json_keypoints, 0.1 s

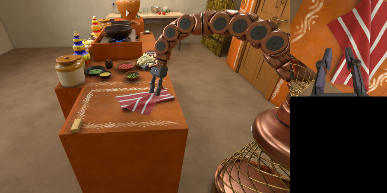R 627 330 869, -4 32 -95, 99 -8 -7, 30. Camera 167 902 1321, 57 -61 -55, -74 -67 -2
{"arm": {"points": [632.0, 291.6, 982.2, 602.2, 332.6, 870.6, 651.8, 328.4, 867.0]}}

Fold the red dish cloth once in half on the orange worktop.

{"arm": {"points": [617.5, 326.6, 986.7, 587.4, 362.4, 873.4, 637.2, 364.7, 871.9]}}
